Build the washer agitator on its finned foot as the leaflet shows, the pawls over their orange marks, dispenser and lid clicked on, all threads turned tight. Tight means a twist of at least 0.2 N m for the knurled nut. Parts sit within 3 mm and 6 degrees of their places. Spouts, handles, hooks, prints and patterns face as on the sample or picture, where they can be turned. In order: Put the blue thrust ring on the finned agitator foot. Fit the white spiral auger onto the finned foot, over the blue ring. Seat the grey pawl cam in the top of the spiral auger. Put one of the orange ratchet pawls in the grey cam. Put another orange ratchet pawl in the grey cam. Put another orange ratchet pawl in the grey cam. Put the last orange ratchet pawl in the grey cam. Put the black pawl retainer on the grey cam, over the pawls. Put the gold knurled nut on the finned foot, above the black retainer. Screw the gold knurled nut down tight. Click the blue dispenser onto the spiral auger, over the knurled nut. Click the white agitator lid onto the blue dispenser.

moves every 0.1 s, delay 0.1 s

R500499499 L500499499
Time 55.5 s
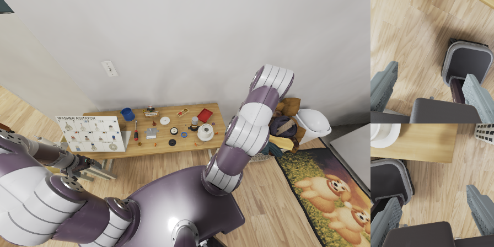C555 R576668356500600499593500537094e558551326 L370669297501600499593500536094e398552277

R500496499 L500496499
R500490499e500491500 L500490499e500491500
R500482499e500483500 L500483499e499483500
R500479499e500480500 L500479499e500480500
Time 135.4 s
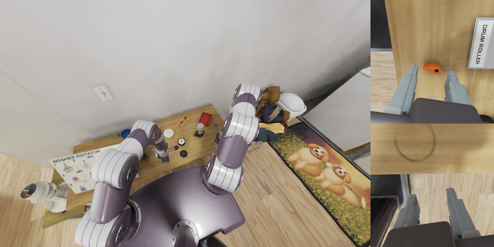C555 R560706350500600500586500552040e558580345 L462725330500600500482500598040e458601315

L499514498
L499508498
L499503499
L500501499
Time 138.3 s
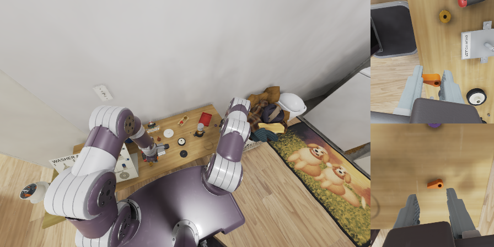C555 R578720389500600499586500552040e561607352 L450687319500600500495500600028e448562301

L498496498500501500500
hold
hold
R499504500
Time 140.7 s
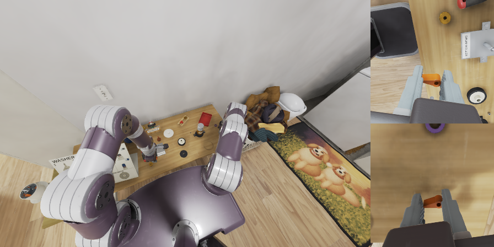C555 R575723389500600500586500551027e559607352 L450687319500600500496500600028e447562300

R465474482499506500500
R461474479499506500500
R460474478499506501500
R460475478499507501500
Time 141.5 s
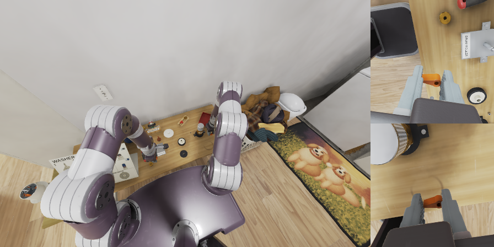C555 R543701372500600501594499533027e538577350 L450687319500600500496500600028e448562301

R459474478499506500500
R459475478499506501500
R459475478500507501500
R459475478500507501500
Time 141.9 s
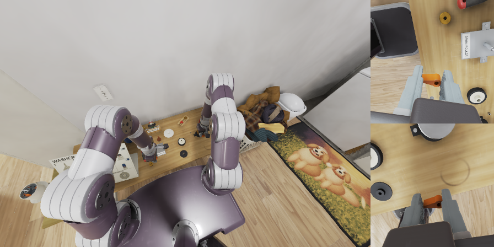C555 R526690363501600500597499523027e525565344 L450687319500600500496500600028e448562301

R459475478499507501500
R459475478499507501500
R459475478499507501500
R461476479499506501500
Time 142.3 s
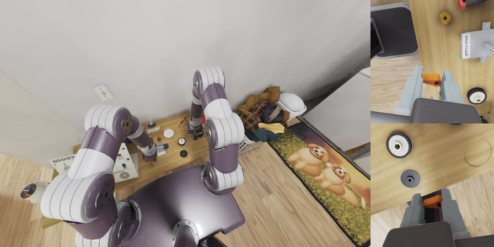C555 R508679354500600500599500513027e512555334 L450687319500600500496500600028e448562301

R464478480500506501500
R472483484500505500500
R481489490499503500500
R490494495
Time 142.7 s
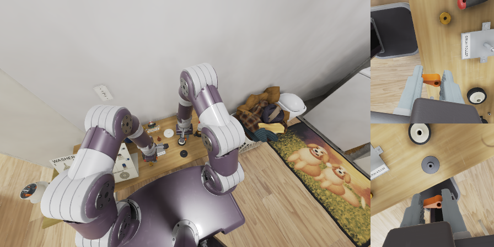C555 R495671347501600500600499505027e506549326 L450687319500600500496500600028e448562301

hold
R500499499
hold
hold
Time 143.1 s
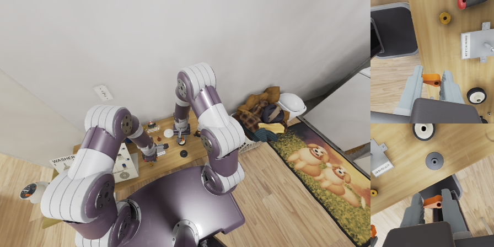C555 R493670347500600500600500504027e505549325 L450687319500600500496500600028e448562301

B500503500
B500509500
B501515500
B501521500
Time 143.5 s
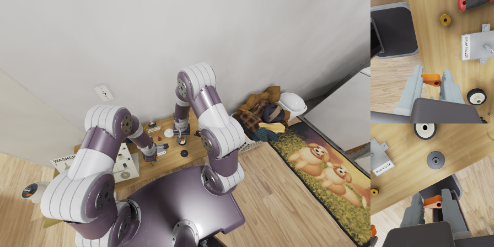C555 R493670346500600500600500504027e504549325 L450687319500600500496500600028e447562301

B501527500
B501533500
B501539500
B502544500
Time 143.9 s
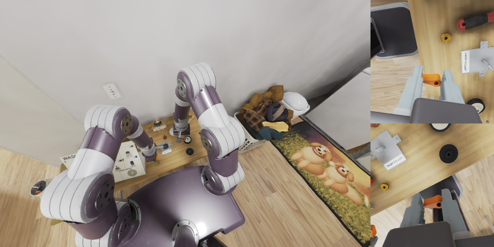C555 R493670346500600500600500504027e504549324 L450687319500600500496500600028e447562300

B502548499
B502552499
B502557500
B502561500
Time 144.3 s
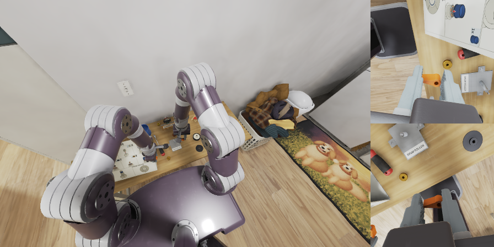C555 R493671347500600500600500504027e504549325 L450687319500600500496500600028e447562301

B502563500
B502566500
B502568500
B503570500
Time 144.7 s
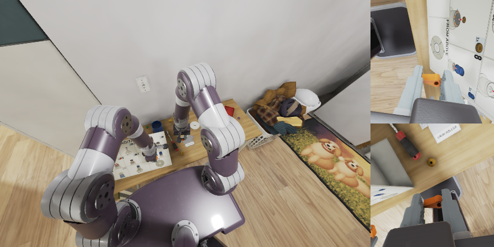C555 R493670347500600500600500504027e505549325 L450687319500600500496500600028e448562301

B503570500
B503572499
B502572499
B502570500
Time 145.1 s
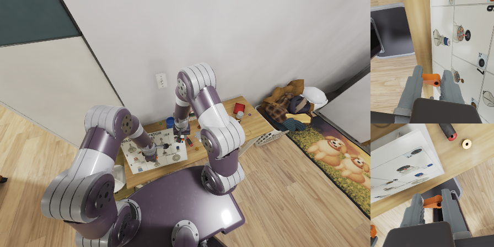C555 R493671347500600500600500504027e505549325 L450687319500600500496500600028e448562301

B502569500
B503568500
B503566500
B502563500
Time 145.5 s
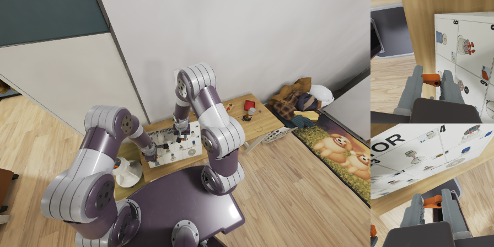C555 R493670347500600500600500504027e505549325 L450687319500600500496500600028e448562301

B502560500
B502556500
B502552499
B502548499
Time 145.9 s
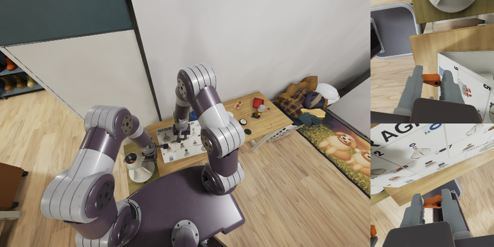C555 R494670347500600500600500504027e506549325 L451687319500600500496500600028e449562301

B501543500
B501538500
B501532500
B501527500
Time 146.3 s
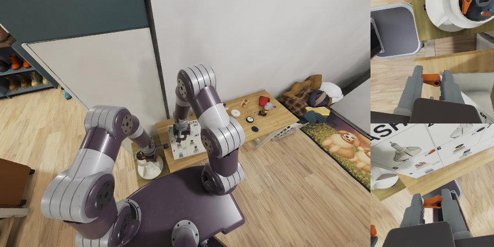C555 R494670347501600500600499504027e506549325 L451687319500600500496500600028e449562301

B501521500
B501515500
B500508500
hold
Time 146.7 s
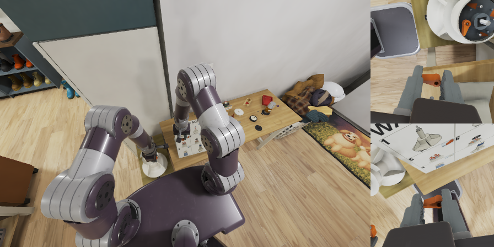C555 R494670347501600500600499504027e506549325 L451687319500600500496500600028e449562301

hold
hold
hold
hold
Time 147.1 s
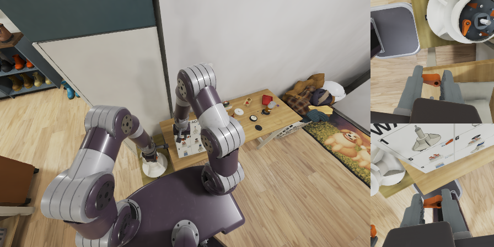C555 R493670347500600500600500504027e505549325 L450687319500600500496500600028e448562301

L491501502
L482503507
L471506513
L462508517
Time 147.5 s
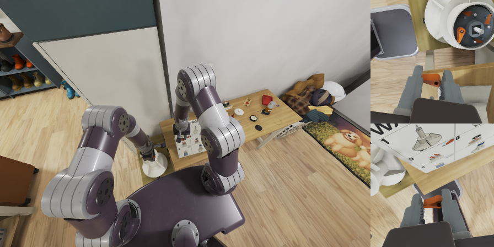C555 R493670347500600500600500504027e505549325 L443688323501600500496500600028e442564303

L457510519
L456511519501501501500
L465514514
L476518509501500501500
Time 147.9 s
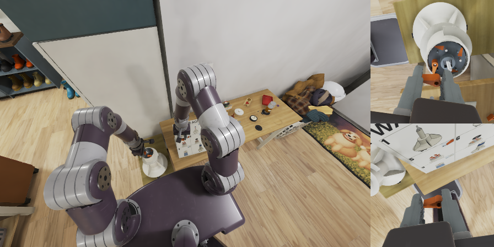C555 R494670347500600500600500504027e506549325 L426694331501600500497500600028e430571307

L487520505
L495519502
L499511500
hold
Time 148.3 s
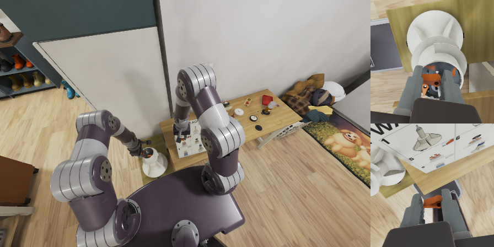C555 R493670346500600500600500504027e505549325 L422702333500600501497499600028e427578310

L501499499
hold
hold
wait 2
L501499500
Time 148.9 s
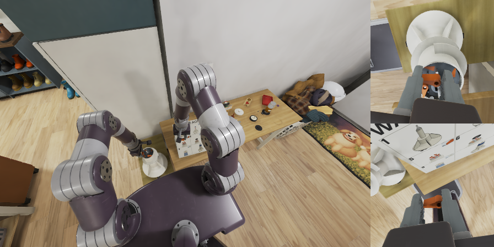C555 R493670347500600500600500504027e505549325 L422702333500600501497499600028e427578310

hold
hold
hold
L501500499500499500500
L502503500500498500500
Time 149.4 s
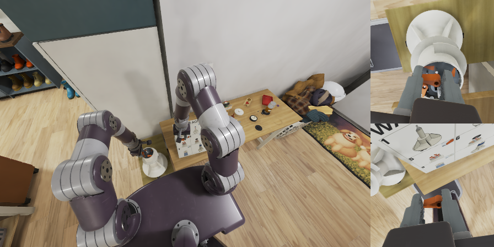C555 R493670347500600500600500504027e505549325 L423702333500600501496499600028e427578310

L502504500501498500500
L502504500501498500500
L501504499500498500500
L500504499
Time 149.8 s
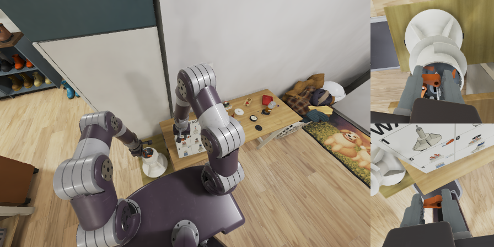C555 R493670347500600500600500504027e505549325 L423704333500600501493499600028e428580311

L499504499
L500505499
L500505500
L500504500
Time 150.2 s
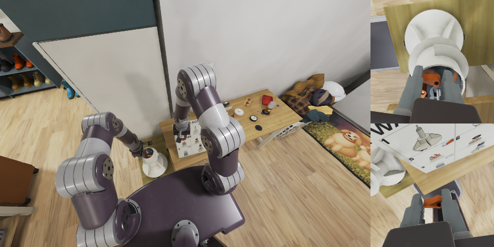C555 R493670347500600500600500504027e505549325 L423707333500600501493499600028e427582312

L501504499
L501505499
L500503499
L500501499
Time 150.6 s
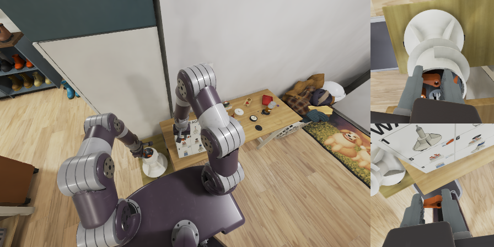C555 R493670346500600500600500504027e505549325 L423709333500600501493499600028e427584312

hold
hold
L501499499500500500510
L501499499500500500507
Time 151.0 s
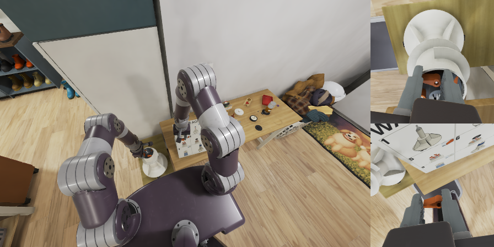C555 R493670347500600500600500504027e505549325 L423709333500600501493499600030e427584313

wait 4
L500499499
L500497499
L500495499
L500490499
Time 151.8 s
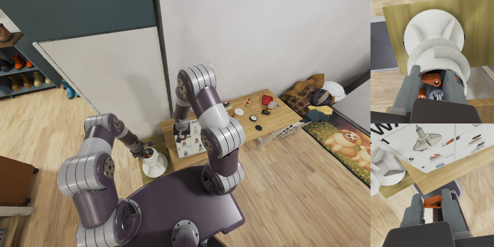C555 R493670346500600500600500504027e505549325 L423708333500600501493499600035e427584312

L500484499500501500500
L498475497500506500500
L496468494500513500500
L492468490500523500500
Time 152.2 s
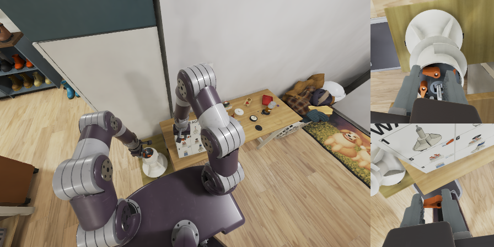C555 R493670346500600500600500504027e505549325 L422700333500600502500498600035e427574308

R499500499 L488471486500532500506
R491502499 L486474484499539501500
R481505498 L485476483499542501500
R468510498 L485477482499542501500
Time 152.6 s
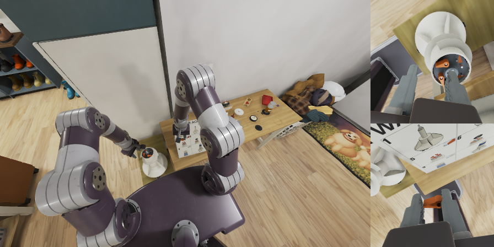C555 R491671347501600500600499504027e502550325 L417687327501600501549498587041e423563301

R457514498 L485477482499542501500
R452516497 L484476483499542501500
R450516497 L484476483499543501500
R449516497 L485476482499543501500
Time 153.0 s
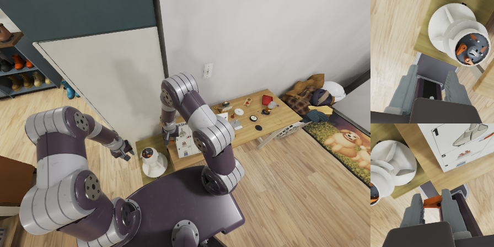C555 R472678346502600500600498504027e488559325 L410677320501600501591499540041e421554292

R449517497501499502500 L486476482499542501500
R449517497 L486477483499540501500
R449516497 L487479484499538501500
R450516498 L490484488499529501500
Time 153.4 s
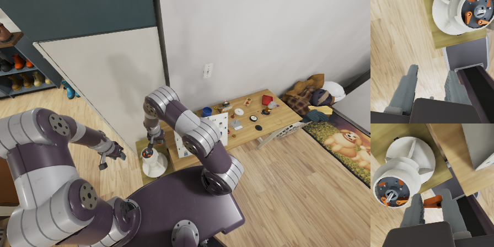C555 R449686346501600500600499505027e475571323 L404667313501600500598499479041e420547283

R452517498 L494489492499520501500
R460519498 L497493496500510500500
R471521499 L500497498500503500500
R484521499 L502499499
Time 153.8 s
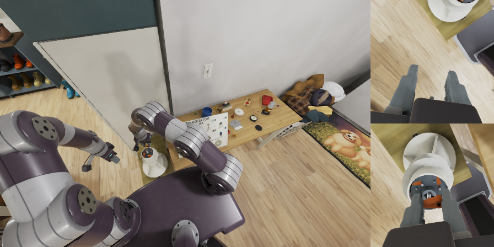C555 R430694346501600500600499505027e467586321 L401663310501600500589500455041e421545280

R494519499
R500511500
R501503500
hold
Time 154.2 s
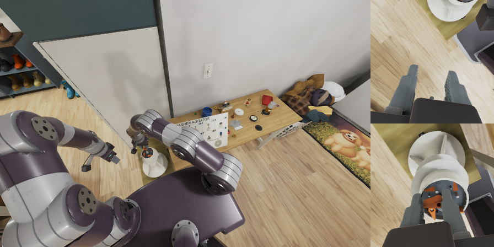C555 R426701345500600501600500505027e465592321 L401663310500600500589500455041e421545280

hold
hold
hold
R503499500 L502499500
hold
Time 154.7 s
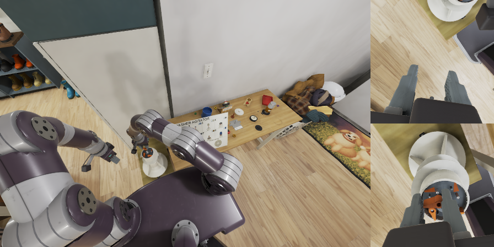C555 R427701346500600501600500505027e465592321 L401663310500600500589500455041e421545280

hold
hold
R501500500500499500500
R500502499500498499500
R500503499500497500500
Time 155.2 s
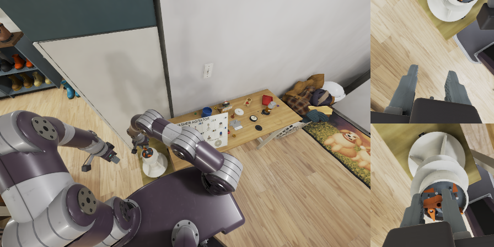C555 R427701346500600501600500506027e465592321 L401663311500600500589500455041e421545280

R500503500
R501504500500499500500
R501504500
R501504500
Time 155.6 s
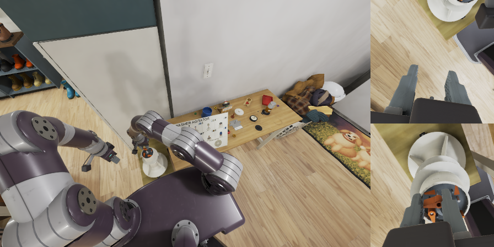C555 R426703346501600500600499508027e465595321 L401663311500600500589500455041e421545280

R501504500
R502504499
R502504499
R502504500
